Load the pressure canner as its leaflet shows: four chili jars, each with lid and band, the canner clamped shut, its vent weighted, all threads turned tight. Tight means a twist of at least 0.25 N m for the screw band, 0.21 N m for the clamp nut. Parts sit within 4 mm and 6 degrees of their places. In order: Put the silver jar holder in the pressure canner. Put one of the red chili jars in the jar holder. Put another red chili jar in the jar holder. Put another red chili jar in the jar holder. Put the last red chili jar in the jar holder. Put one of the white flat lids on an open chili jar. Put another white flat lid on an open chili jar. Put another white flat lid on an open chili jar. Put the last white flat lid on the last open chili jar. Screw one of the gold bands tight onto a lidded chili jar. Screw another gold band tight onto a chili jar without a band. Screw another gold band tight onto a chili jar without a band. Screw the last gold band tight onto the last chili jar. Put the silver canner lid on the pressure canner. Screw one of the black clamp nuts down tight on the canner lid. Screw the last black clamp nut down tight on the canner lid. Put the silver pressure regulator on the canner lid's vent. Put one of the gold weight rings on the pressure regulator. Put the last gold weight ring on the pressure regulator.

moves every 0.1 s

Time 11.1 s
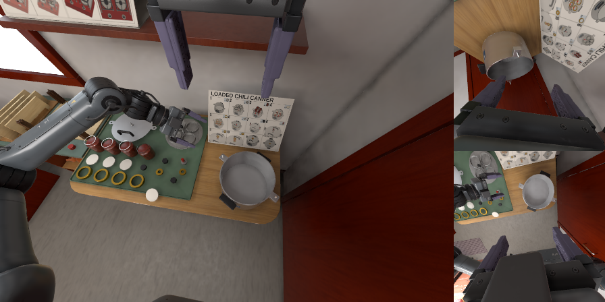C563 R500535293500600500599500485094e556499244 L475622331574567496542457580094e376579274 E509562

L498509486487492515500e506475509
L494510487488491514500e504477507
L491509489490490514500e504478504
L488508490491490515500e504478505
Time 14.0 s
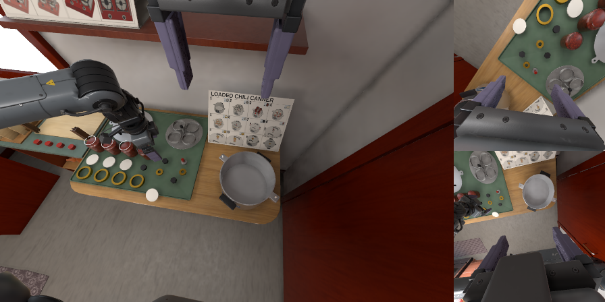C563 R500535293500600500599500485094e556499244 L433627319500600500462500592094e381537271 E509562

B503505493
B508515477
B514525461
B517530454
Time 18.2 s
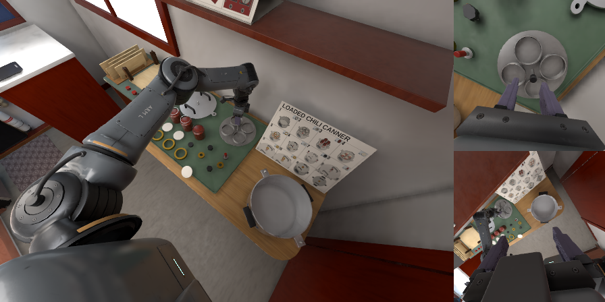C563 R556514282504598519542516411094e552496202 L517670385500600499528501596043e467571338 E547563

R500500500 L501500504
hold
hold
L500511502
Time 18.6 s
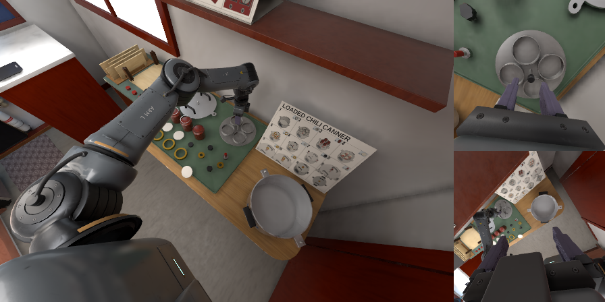C563 R556514282504598519542516410094e552496202 L517670386500600500528500596043e468572338 E547563

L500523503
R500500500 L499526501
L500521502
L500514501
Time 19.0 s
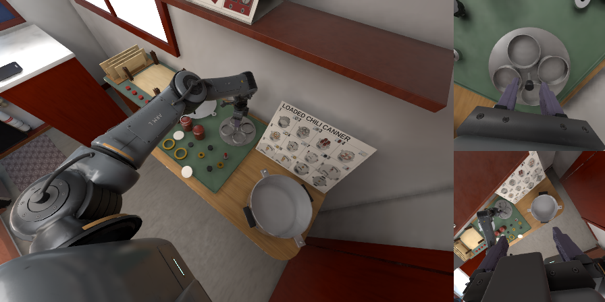C563 R556514282504598519542516410094e552496202 L517680387500600500528500596043e472579335 E547563

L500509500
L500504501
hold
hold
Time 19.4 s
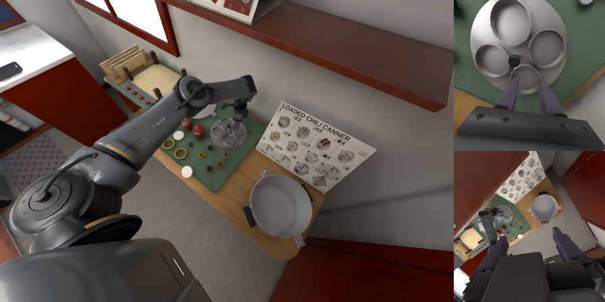C563 R556514282504598519542516410094e552496202 L517682387500600500528500596043e473581334 E547563

hold
L498491499
L494482498
L483476496500499500500
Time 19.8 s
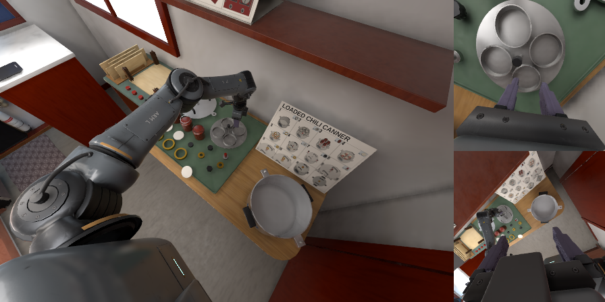C563 R556514282504598519542516410094e552496202 L515677387500600500528500596043e469577337 E547563

L474476492
L472481492500499500500
L477490493
L485496495499499500500e483491504
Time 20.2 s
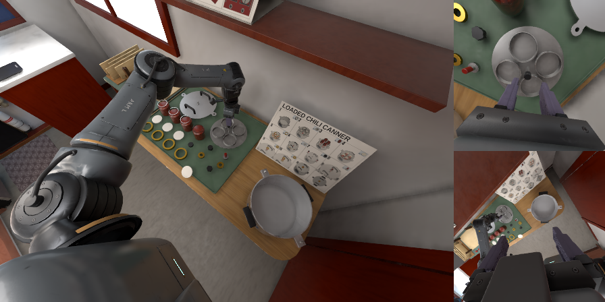C563 R556514282504598519542516410094e552496202 L504670383500600500526500596043e452569342 E547563

L491498497e491494502
hold
hold
hold
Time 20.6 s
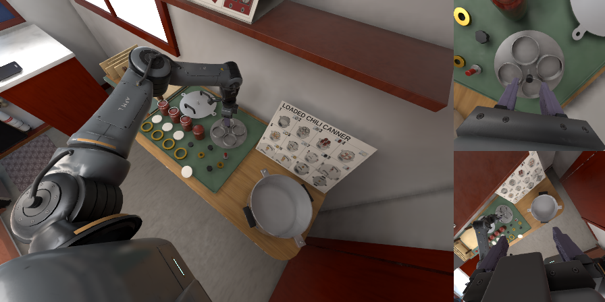C563 R556514282504598519542516410094e552496202 L503669383500600500526500597043e449567343 E547563

hold
L500512500
L500523500
L499526499
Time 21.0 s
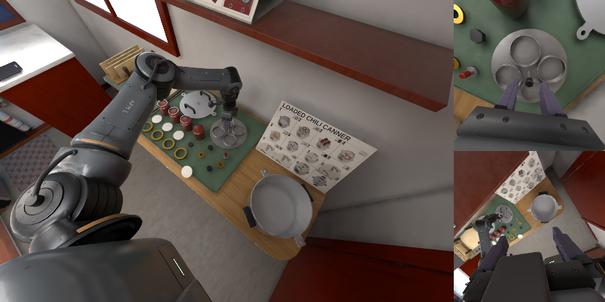C563 R556514282504598519542516410094e552496202 L503675383500600500526500597043e451570342 E547563

L500521500
L501515500
L500509500
L499504501
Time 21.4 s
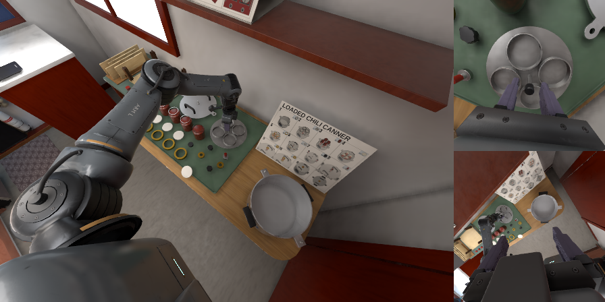C563 R556514282504598519542516410094e552496202 L503682383500600500526500597043e453575342 E547563

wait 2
L501500500500500500460
L500500500500500500460
L500500500500500500460
hold
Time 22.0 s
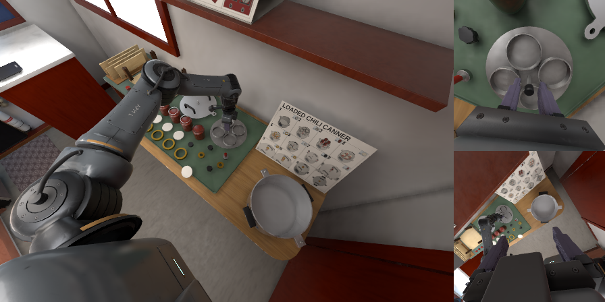C563 R556514282504598519542516410094e552496202 L503682383500600500526500597029e453575342 E547563

L500500500500500500463
hold
L500500500
hold
L500498500
L500490499
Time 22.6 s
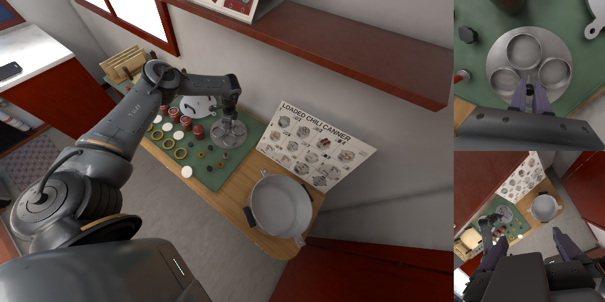C563 R556514282504598519542516410094e552496202 L503682383500600500526500597017e453575342 E547563

L501479497
L501465490501502500500
L501456480500504500500e479470503
L501455468499505500500
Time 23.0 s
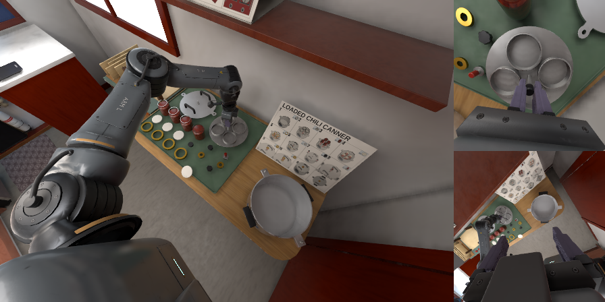C563 R556514282504598519542516410094e552496202 L503669378500600500529500596017e446566343 E547563

L502459457499506500500
L502466449500508500500
L504469445500509500500
L508470445499508500500e494485498
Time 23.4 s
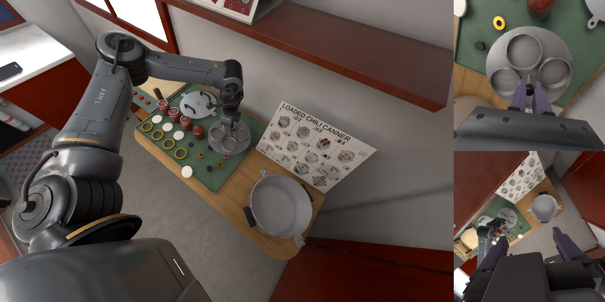C563 R556514282504598519542516410094e552496202 L504655360500600501538499593017e437558343 E547563

L513470447499508500500e504479497
L520469450499509500500e516474495
L527469453499509500500e527469492
L533475454500509500500e536471489
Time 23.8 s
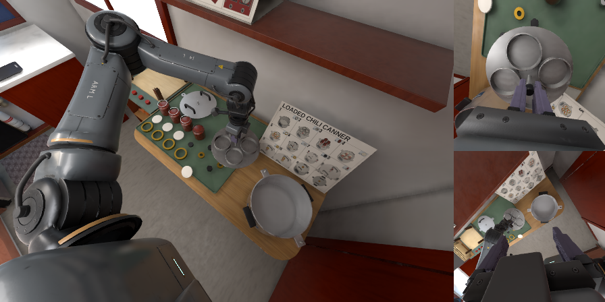C563 R556515282504598519542516410094e552496202 L512640335500600500551500586017e443548341 E547563

L537481454500509500500e542479488
L539488453500509500500e546488486
L541493453500509500500e548493484
L539497454499509500500e547496482
